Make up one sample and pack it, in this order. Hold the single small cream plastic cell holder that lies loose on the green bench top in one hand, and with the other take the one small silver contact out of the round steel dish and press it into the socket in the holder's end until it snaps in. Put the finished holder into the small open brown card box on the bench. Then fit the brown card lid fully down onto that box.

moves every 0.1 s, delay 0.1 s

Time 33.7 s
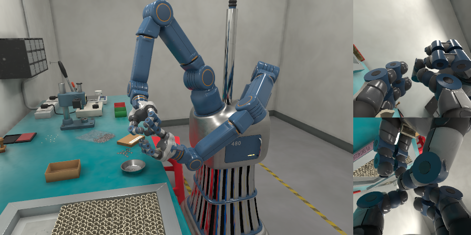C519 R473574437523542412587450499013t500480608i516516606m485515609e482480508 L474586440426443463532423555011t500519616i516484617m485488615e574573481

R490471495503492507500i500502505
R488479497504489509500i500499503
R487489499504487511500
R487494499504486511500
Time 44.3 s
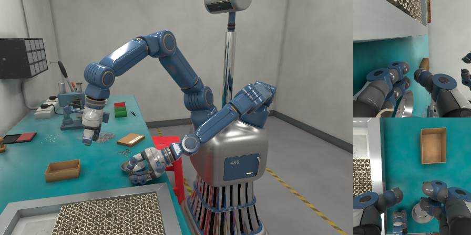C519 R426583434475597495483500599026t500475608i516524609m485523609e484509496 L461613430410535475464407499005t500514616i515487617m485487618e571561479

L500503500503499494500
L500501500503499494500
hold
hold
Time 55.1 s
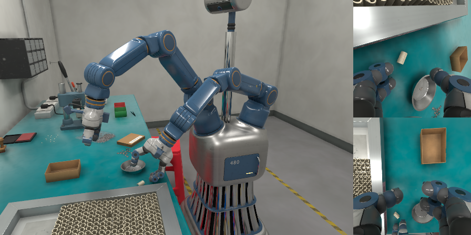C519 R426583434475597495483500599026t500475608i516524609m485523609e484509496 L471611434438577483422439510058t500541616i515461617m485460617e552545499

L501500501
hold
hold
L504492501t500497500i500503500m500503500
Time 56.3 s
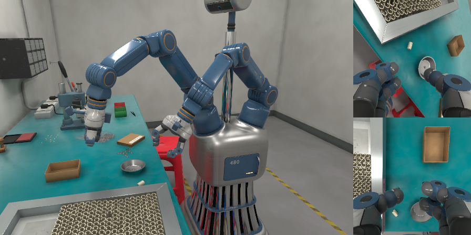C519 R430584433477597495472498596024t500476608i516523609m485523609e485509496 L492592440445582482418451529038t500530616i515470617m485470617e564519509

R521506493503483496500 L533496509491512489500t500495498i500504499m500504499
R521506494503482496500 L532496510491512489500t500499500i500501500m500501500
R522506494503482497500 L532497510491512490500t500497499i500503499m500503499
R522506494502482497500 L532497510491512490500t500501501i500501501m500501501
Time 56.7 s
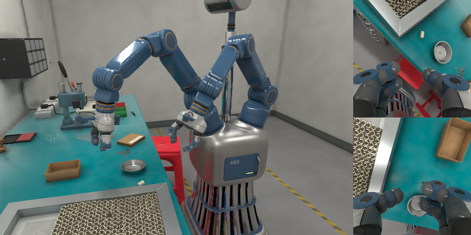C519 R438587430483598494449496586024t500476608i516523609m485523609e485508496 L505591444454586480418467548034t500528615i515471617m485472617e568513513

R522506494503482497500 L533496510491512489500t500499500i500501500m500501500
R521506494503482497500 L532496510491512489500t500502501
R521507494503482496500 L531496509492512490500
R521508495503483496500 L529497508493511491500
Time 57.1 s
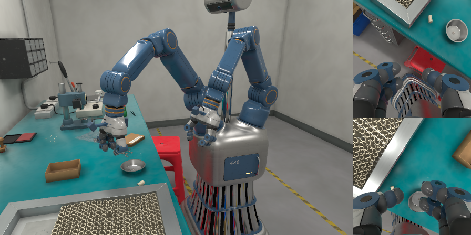C519 R449590427490599495425496566024t500476608i516523609m485523609e486509495 L521589449464590474427490567033t500528616i515473617m485473617e576504521

R522510494503483497500 L524497507493509492500
R522514495503482497500 L513498505496505495500
R522518496503482497500
R521523497502484497500 L500500500
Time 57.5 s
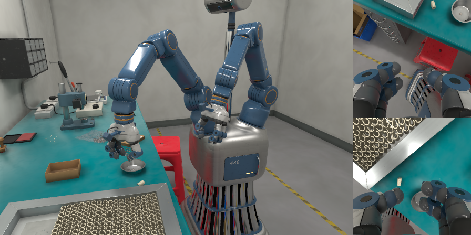C519 R459596425496600498410497543024t500476608i516523609m485522609e486510492 L528588451469591472433500574034t500529616i515473617m485473617e579501524

R519526499502486497500
R516523500502488498500 L500500500
R512518500501491498500
R506510500
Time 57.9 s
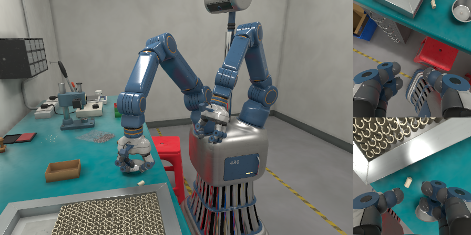C519 R466606424499600500404499526024t500476608i516523609m485522609e485513489 L528588451469591472433500574034t500529616i515473617m485473617e579501524

hold
R500500500500500500500
R500500500
R500501500
R500510501500497500500
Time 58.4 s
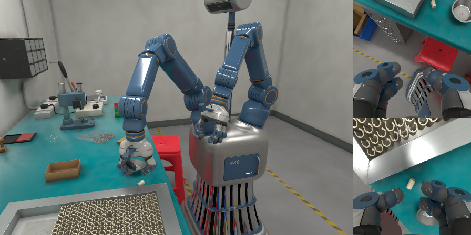C519 R467607424500600500403500524024t500476608i516523609m485522609e485513488 L528588451469591472433500574034t500529616i515473617m485473617e579501524

R501519501500495500500e494509495
R501521500500495500500e493510494
R501519500500496500500
R501515501
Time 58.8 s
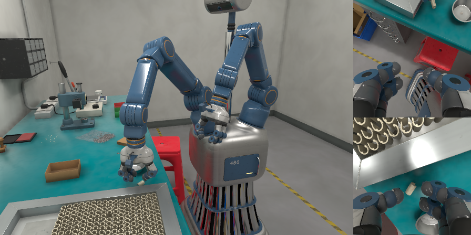C519 R467614424500600500402500519024t500476608i516523609m485522609e483516486 L528588451469591472433500574034t500529616i515473617m485473617e579501524

R501512500
R500509500
R500506500
R500504501
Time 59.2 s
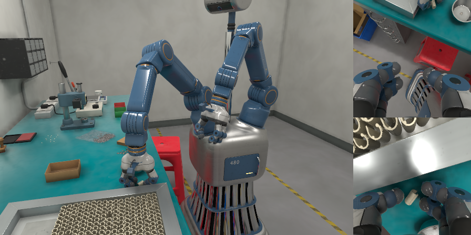C519 R467620424500600500401500517024t500476608i516523609m485522609e482519484 L528588451469591472433500574034t500529616i515473617m485473617e579501524

R500504501
hold
hold
Rt500502501i500498500m500497500
Rt500504501i500495500m500495500
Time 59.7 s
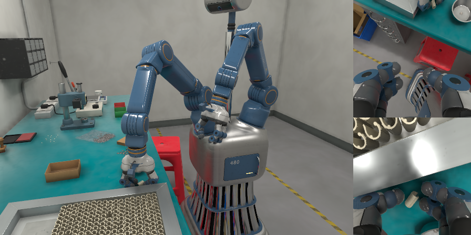C519 R467621424501600500401501517023t500477607i516523609m485522609e482519484 L528588451469591472433500574034t500529616i515473617m485473617e579501524

Rm500495500
Rt500504500i500495500m500495500
Rt500505500i500495500m500495500
Rt500505500i500495500m500495500
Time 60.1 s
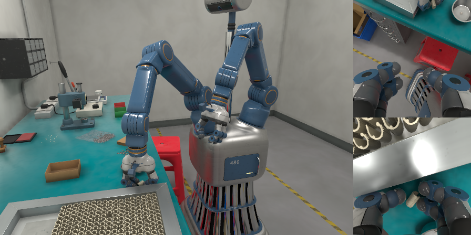C519 R468621424501600500401501517014t500480608i516517609m485517610e482519484 L528588451469591472433500574034t500529616i515473617m485473617e579501524

Rt500505500i500495500m500494501
Rt500505500i500494502m500493502
Rt500505500i500494502m500493501
Rt500503500i500493501m500496500
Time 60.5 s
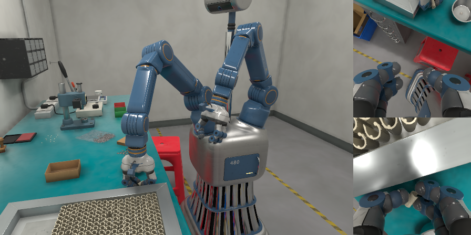C519 R467621424500600500401500517003t500485608i516512611m485510611e482519484 L528588451469591472433500574034t500529616i515473617m485473617e579501524

Rt500499500m500501500
Rt500502499i500500499m500499499
Rt500503498i500501499m500498499
Rm500497499
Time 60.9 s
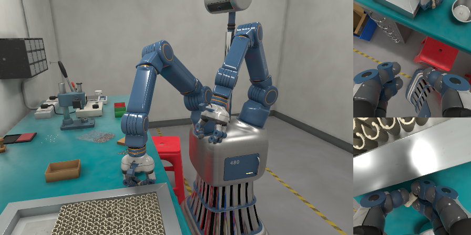C519 R467621424500600500401500517002t500485608i515508610m485510611e482519484 L528588451469591472433500574034t500529616i515473617m485473617e579501524

Ri500500499
hold
hold
R501499501t500503498i500499499m500496498
R501494501t500504497i500498499
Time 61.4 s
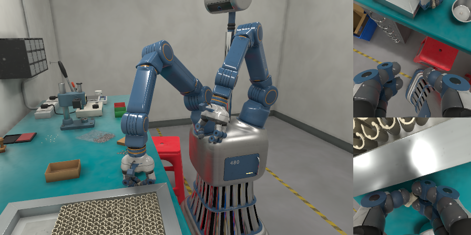C519 R467621424500600500401500517001t500486608i515509610m485510611e482519484 L528588451469591472433500574034t500529616i515473617m485473617e579501524

R500487500500499500500
R500482501500498500500t500503498m502496498
R503482506500493500500
R505484511500486500500
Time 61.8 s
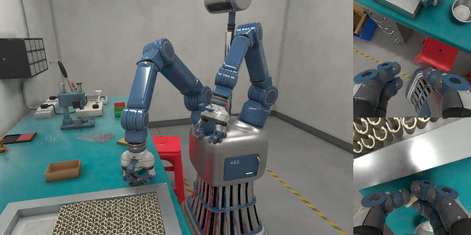C519 R467615425500600500401500514000t500487607i515507609m483510611e483516487 L528588451469591472433500574034t500529616i515473617m485473617e579501524

R505489513500483500500m502495497
R506494513500482500500
R506498513500482500500
R506499513500482500500
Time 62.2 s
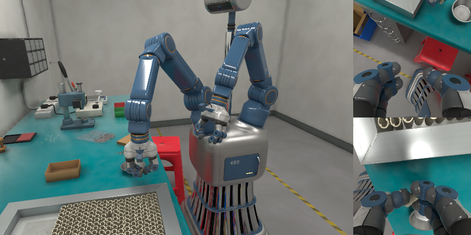C519 R470611430500600500400500491000t500487607i515507609m484510611e484512491 L528588451469591472433500574034t500529616i515473617m485473617e579501524

R506499514500482500500
R506499514500482499500
R506499513500482499500
R506500513501482500500
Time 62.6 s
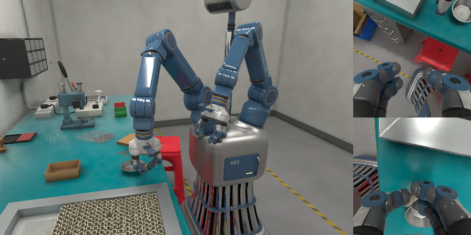C519 R472611436500600500407500464000t500487607i515507609m484510611e485509496 L528588451469591472433500574034t500529616i515473617m485473617e579501524

R506499513500482500500
R506499514500482500500
R505499514500482500500
R505500513500482500500
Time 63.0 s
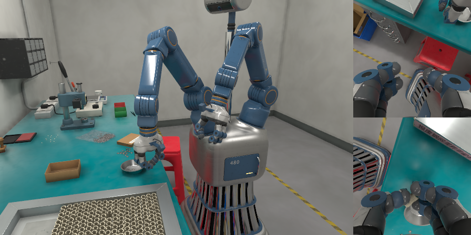C519 R475611442500600500421500439000t500487607i515507609m484510611e486506500 L528588451469591472433500574034t500529616i515473617m485473617e579501524

R504500513500483500500m503495497
R504500513500483500500
R504499512500482500500
R504499512501482500500
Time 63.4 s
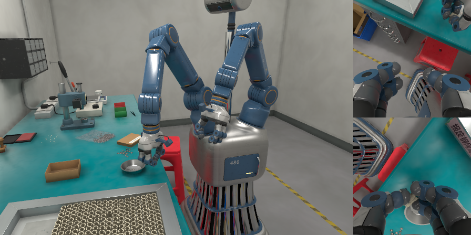C519 R477611448500600500443500418000t500486607i515507609m484510611e488503505 L528588451469591472433500574034t500529616i515473617m485473617e579501524

R503500512501482500500
R502500512500482500500
R502500512500482500500
R502500512500482500500
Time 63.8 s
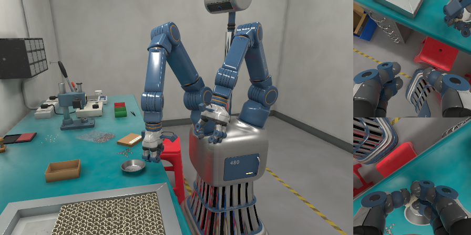C519 R478611453500600500465500406000t500486607i515507609m484510611e489502507 L528588451469591472433500574034t500529616i515473617m485473617e579501524

R502500512500482499500
R502500512500482499500
R501500511500482500500
R501500511500482500500
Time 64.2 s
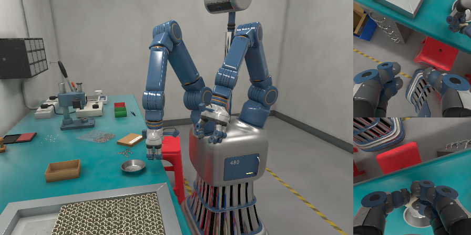C519 R479611459500600500496500400000t500486607i515507609m484510611e491500511 L528588451469591472433500574034t500529616i515473617m485473617e579501524

R502501512500482500500t500502499m503494496
R502501512500482500500
R502502512500482500500
R501503511500483500500
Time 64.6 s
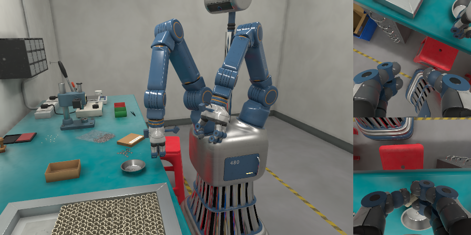C519 R480611464500600500521500402000t500486607i515507609m484509611e493499513 L528588451469591472433500574034t500529616i515473617m485473617e579501524

R501507509500486500500
R501510507500489500500
R501511504500494500500
R501510502
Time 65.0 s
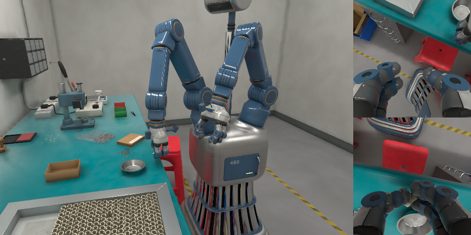C519 R481615468500600500543500410000t500486608i515507609m484509611e492499513 L528588451469591472433500574034t500529616i515473617m485473617e579501524

R500506501
hold
hold
hold
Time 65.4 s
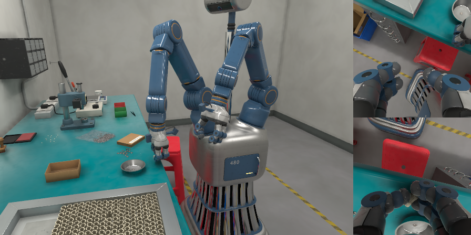C519 R481617468500600500543500410000t500486608i515507609m485509611e491500512 L528588451469591472433500574034t500529616i515473617m485473617e579501524

R500504500
R500508500
R500507500
R500505500
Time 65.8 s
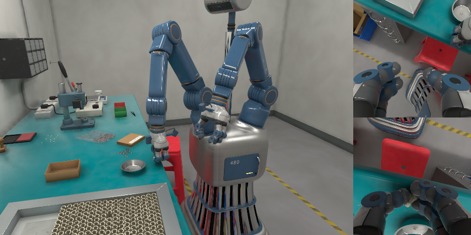C519 R481619468500600500543500410000t500486608i515507609m485509611e489501510 L528588451469591472433500574034t500529616i515473617m485473617e579501524

R500503500
R500502500
hold
hold
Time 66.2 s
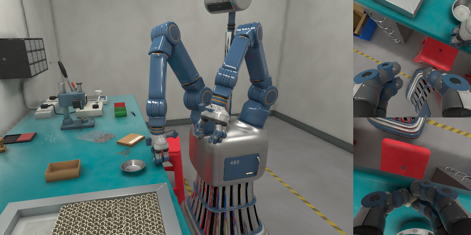C519 R481621468500600500543500410000t500486608i515507609m485509611e489501509 L528588451469591472433500574034t500529616i515473617m485473617e579501524

hold
Rt500501499m502497498
Rt500501500m500499500
Rt500499500i500502499m500502499
Rt500498500i500503499m500503498
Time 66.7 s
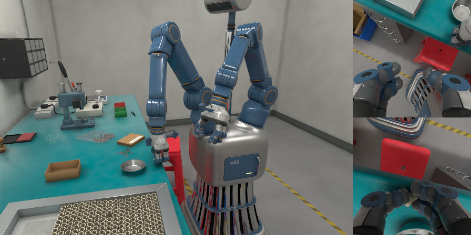C519 R481621468500600500543500410000t500485608i515507608m484510611e489501509 L528588451469591472433500574034t500529616i515473617m485473617e579501524

Rt500497499i500504498m501504498
Rt500497499i500504499m501505499
Rt500492500i500511501m500511500
Rt500491501i500512502m500511500
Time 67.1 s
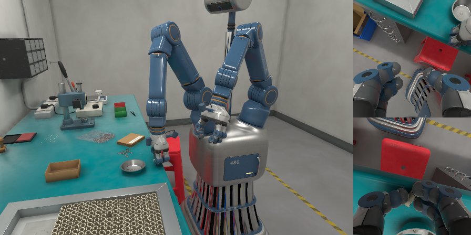C519 R481621468500600500543500410009t500482607i515512607m485515609e489501509 L528588451469591472433500574034t500529616i515473617m485473617e579501524

Ri500512503
Rt500496500i500508502
hold
hold
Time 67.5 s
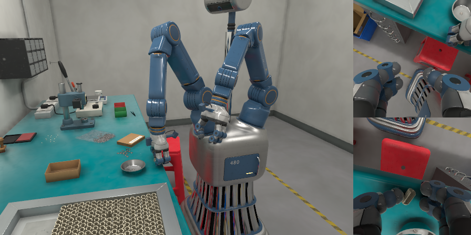C519 R481621468500600500543500410026t500475608i515523609m485523609e489501509 L528588451469591472433500574034t500529616i515473617m485473617e579501524

hold
hold
R500494500 Lt500495500i500504501m500504501
R500486500500501500500
R500479500500507500500 Lt500499499i500500501m501500500
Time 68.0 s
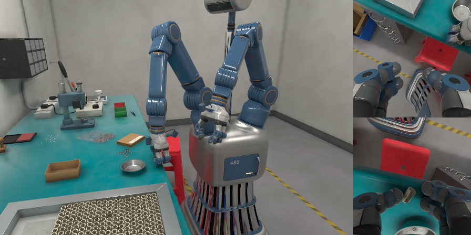C519 R481618468500600500543500410027t500475608i515524610m485524609e491500511 L528588451469591472433500574029t500526616i515474618m485475618e579501524

R499474500500514500500 Lt500496499i500503499m500503499
R495470498500517499500 Lt500499500m500502500
R489469495500518499500
R480475491500518499500 Li500501500m500501500
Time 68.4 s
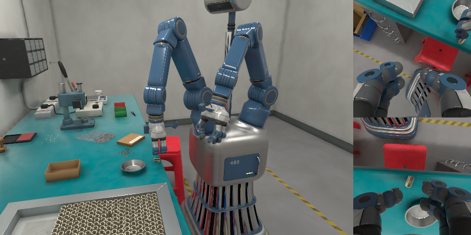C519 R478605467501600500520499402027t500474608i515524610m485524609e497496518 L528588451469591472433500574025t500524616i515477617m485477618e579501524

R472483487500517499500
R468490485500517499500
R467494484500518499500
R467495484500518499500
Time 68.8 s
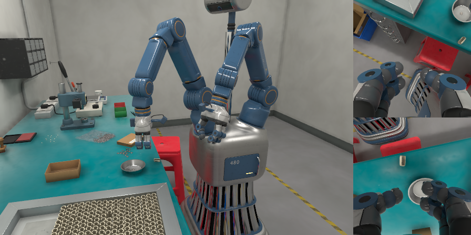C519 R467600461502600499496499400027t500474608i515524610m485524609e494497517 L528588451469591472433500574025t500525616i515477617m485477617e579501524

R466496485499517499500
R466496485499517500500
R466495484500517500500e482513489
R467495484500518499500
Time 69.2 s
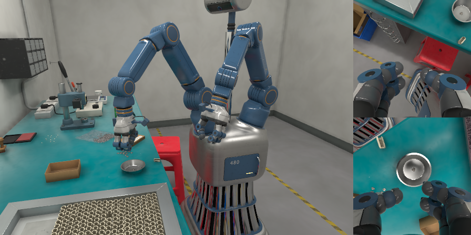C519 R452598454503600498469499405027t500474608i515524610m485524609e488502510 L528588451469591472433500574025t500525616i515477617m485477617e579501524

R469496486499517499500
R481497491499509500500 Le503499498
R494499497500503501500 Le509499494
R500499500 Le512499491
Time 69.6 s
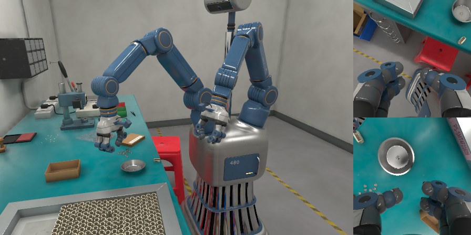C519 R441596449504600497452499413027t500474608i515524610m485524609e481507506 L527588451469591472433500574025t500525616i515477617m485477617e580501524

R498499499500501500500 L498500501500500499500e510500492
R485497493499508500500 L489501505501501497500e498502495
R473496488499515499500 L479502510502503495500e485506500
R472497487500517499500 L471504513503504493500
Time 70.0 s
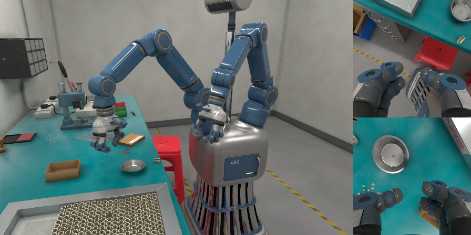C519 R435595446504600496441499419027t500474608i515524610m485524609e478510503 L523589453472592474434501575025t500525616i515477617m485477617e580502521

R477498490500517499500 L468505515504504491500
R484497492500517499500 L467504515504504491500
R488498494500518499500 L466504516504504492500
R493499497499518500500 L466506516504504492500
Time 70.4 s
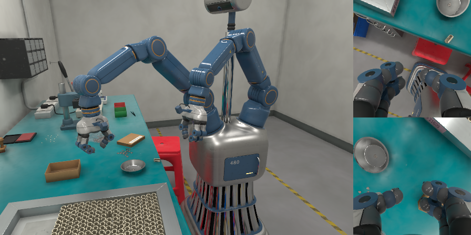C519 R427594442504600495422500438027t500474608i515524610m485524609e474516499 L508591460483597481439505579025t500525616i515477617m485477617e567509522

R498500500499517500500 L467507515504505491500
R501499500499517500500 L467510514504504492500
R501499500499517500500 L469515513504503493500
R500500500498517500500 L472520511503503495500
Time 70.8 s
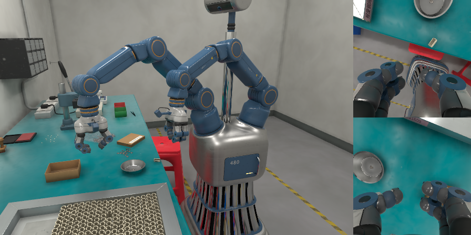C519 R426594442503600493408500461027t500474608i515524610m485524609e475515499 L494596466495599488445508583025t500525616i515477617m485477617e553521521

R500500500498517501500 L475522509502503496500
R500499500498517501500 L481521507
R500499500498516500500 L486519505501501498500
R500499501498516500500 L489515503
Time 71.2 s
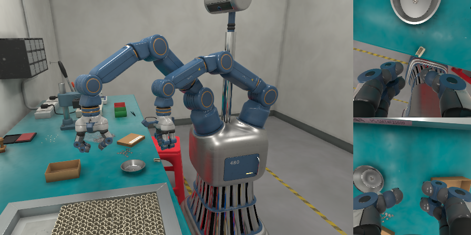C519 R426594442500599489401498486027t500474608i515524610m485524609e477513500 L485605469500600490448508585025t500525616i515477617m485477617e545533519

R500500501499515500500 L492511502
R501500500499509500500 L496505501500500500500
hold
hold
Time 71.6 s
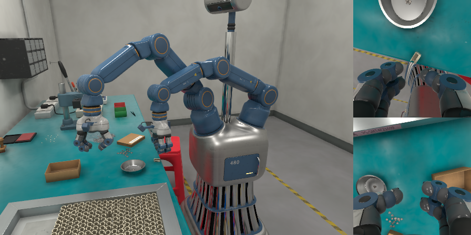C519 R426594442498599488400498501027t500474608i515524610m485524609e478512500 L482608470500600490448508585025t500525616i515477617m485477617e544536519

L500500500500501500500
L499508500500503500500
L499516499500505500500
L499517499500504500500
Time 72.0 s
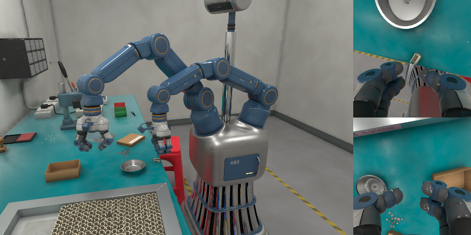C519 R426594442498599488400498501027t500474608i515524610m485524609e478512500 L482612469500600491452508587025t500525616i515477617m485477617e543538518

L500500500500500500500
hold
hold
hold
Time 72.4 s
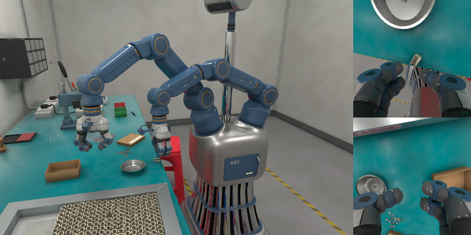C519 R426594442498599488400498501027t500474608i515524610m485524609e478512500 L482612469500600491452508587025t500525616i515477617m485477617e543538518

hold
Lt500499500
Lt500495500i500505500m500505500
hold
Lt500495500i500505500m500505500
Lt500495500i500505500m500506500
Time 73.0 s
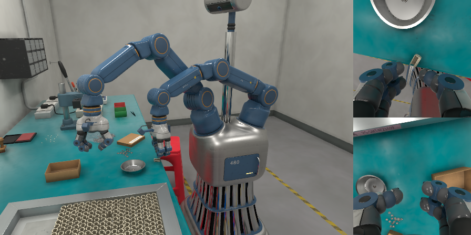C519 R426594442498599488400498501027t500474608i515524610m485524609e478512500 L482612469500600491452508587018t500521616i515480618m485480618e543538518

Lt500495500i500505500m500505500
Lt500495500i500505500m500506501
Lt500494499i500507502m500507502
Lt500494500i500507502m500508501
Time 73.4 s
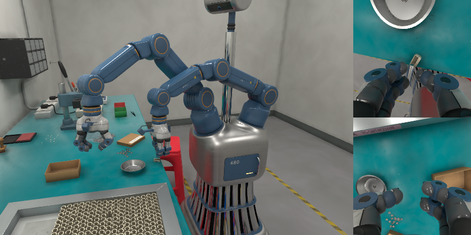C519 R426594442498599488400498501027t500474608i515524610m485524609e478512500 L482612469500600491452508587008t500516616i515485618m485485619e543538518

Lt500495500i500508500m500508499
Lt500495500
Lt500498499i500503499m500502499
Lt500496498i500504499m500503499
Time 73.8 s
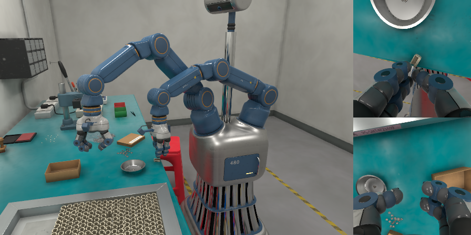C519 R426594442498599488400498501027t500474608i515524610m485524609e478512500 L482612469500600491452508587000t500510616i515491620m485492619e543538518

Lt500494496i500506498m500505498
Lt500494496i500507497m500506497
hold
Lt500499500i500501499m500502499
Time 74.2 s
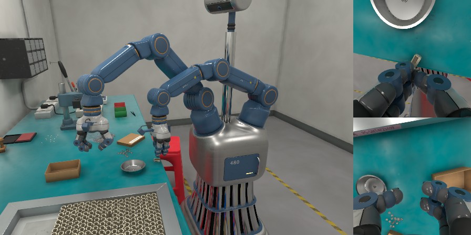C519 R426594442498599488400498501027t500474608i515524610m485524609e478512500 L482612469500600491452508587000t500507614i515494619m485494619e543538518

Re495501506 Lt500500501m500501500
Re492502509
Re492503509
Re492503508 Lt500500501i499499501m501500500
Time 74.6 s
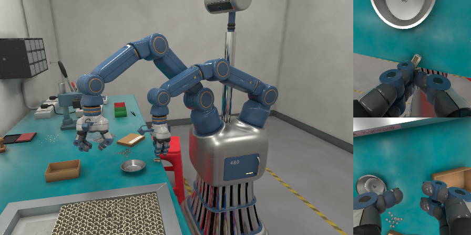C519 R426594442498599488400498501027t500474608i515524610m485524609e476512502 L482612469500600491452508587000t500508615i516496618m484495618e543538518

Re492503508 Lm500499500
Re492504508
Re492505508
Re491505509 Lt500498498i499502499m501501499
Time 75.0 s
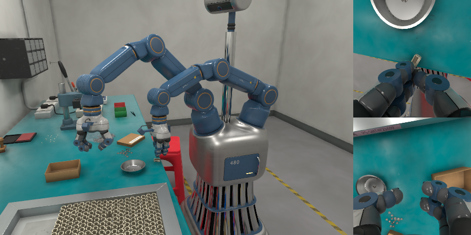C519 R426594442498599488400498501027t500474608i515524610m485524609e471514507 L482612469500600491452508587000t500508616i516494619m484495618e543538518

Re491505509 Lt500498499
hold
Lt500499499
Lt500499499i499501499m501499500
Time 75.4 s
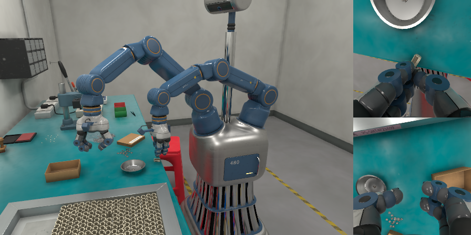C519 R426594442498599488400498501027t500474608i515524610m485524609e469516509 L482612469500600491452508587000t500507616i516495618m484496618e543538518

hold
hold
Li499500500
Lt500505501i499496502m501495502
Lt500511501i499488501m501488501
